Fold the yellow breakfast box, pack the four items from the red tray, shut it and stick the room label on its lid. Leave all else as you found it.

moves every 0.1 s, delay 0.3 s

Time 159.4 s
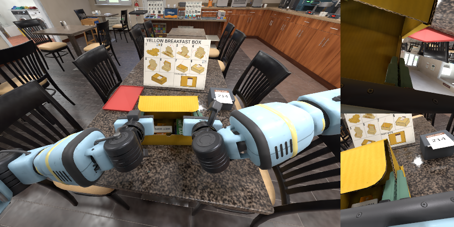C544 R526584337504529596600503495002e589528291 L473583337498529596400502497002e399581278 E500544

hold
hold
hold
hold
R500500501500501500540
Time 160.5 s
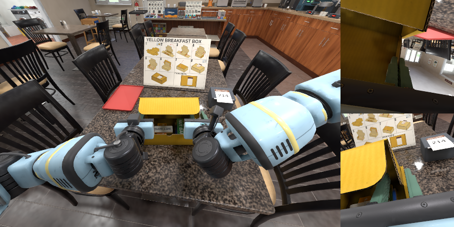C544 R526583336504527596600502496042e586522290 L473582337498527596400502498002e398581278 E500544

R503492471
R513489463498500500500e511490494
R532493479494499501500e538484482
R543495500487498502500e564483466
R536488514479497503500e570489456
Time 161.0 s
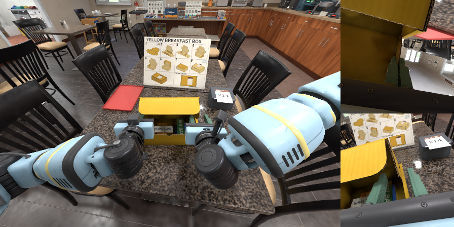C544 R528580326503529596600502496042e588520289 L473582337499527596400502498002e398581278 E500544

R522479519474496505500e558494456
R510475520474496505500e537496468
R501475519475496505500e516497484
R498474519476496505500e504499496
R493476519476496505500e493502508
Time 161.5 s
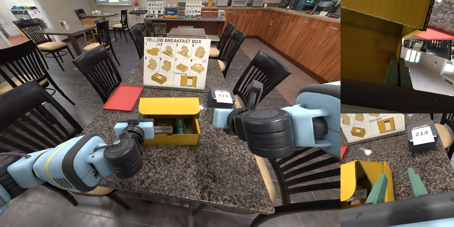C544 R544572332495562578600508500042e617515270 L473582337499527596400501498002e398581278 E500544

R482483520474496505500e477501521
R470489520474495505500
R454499520477495504500
R443510519480497504500
R442514517483498503500
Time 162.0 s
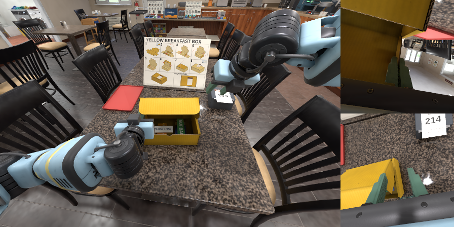C544 R536561343482589541598519501042e609514276 L473582337499527596400501498002e398581278 E500544

R447512516485498503500
R453514515487498503500 L500501500500500499500
R459518514489498502500
R466523512492499502500 L500501500501500499500
R480531507496500501500 L500502499502500499500
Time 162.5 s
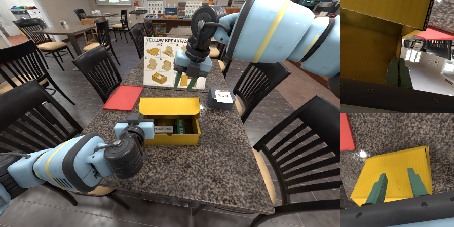C544 R507567353474596508597526500042e574521293 L473582337499527596400501498002e398581278 E500544

R493533503 L500503499503500499500
R499522500
R501509497
R501502498
hold
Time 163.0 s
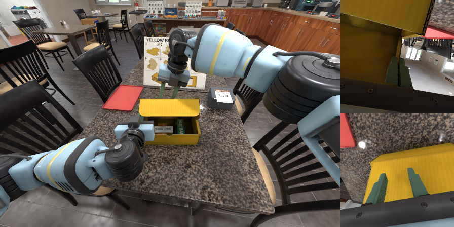C544 R496582355473596500596527499042e560531296 L473583336499524597400502498002e398582277 E500544

hold
R500501499 L500500500500500500528
R500501499500499500500
R500501499
R500501498
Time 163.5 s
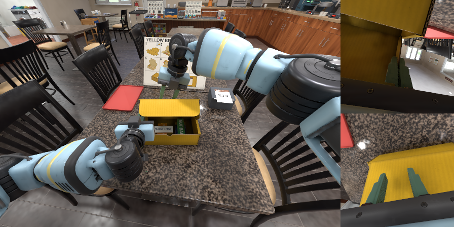C544 R497582355473596501596527499042e562531296 L473583336499524597400502498011e398582277 E500544

L500500500
hold
hold
L498496502494503502500
L497491503488506504500
L497488502485508505500e489476506
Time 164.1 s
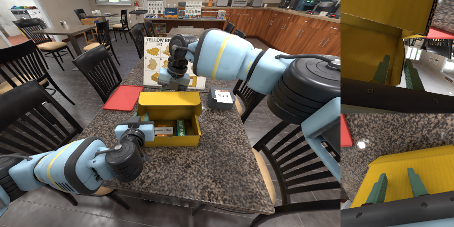C544 R497582354473596500596527499042e562531296 L473583336499524597400502498030e398582277 E500544

L498490501486508505500e491476506
L498493501492505503500
hold
hold
hold
